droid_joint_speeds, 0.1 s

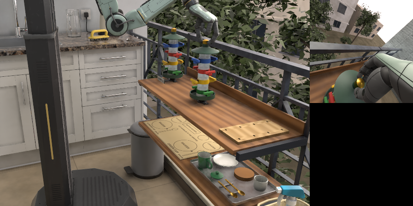R joints 2 13 111 -23 -94 32, 614 -78 308, -1 0 -100, 75 -66 0, 26, tips 19 33 148, 31 78 149, 7 79 149, -14 51 67. Torso joints 831. Base. Camera 78 -1511 570, 19 91 -36, 98 -20 1

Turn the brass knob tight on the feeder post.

[0.42, -0.08, 0.12, 1.05, 0.28, -1.50, 0.73, 0.000, 0.000, 0.000, 0.000, 0.000, 0.000, 0.000, 0.000, 0.000, 0.000, 0.000, 0.000, 0.000, 0.000, 0.000, 0.00]
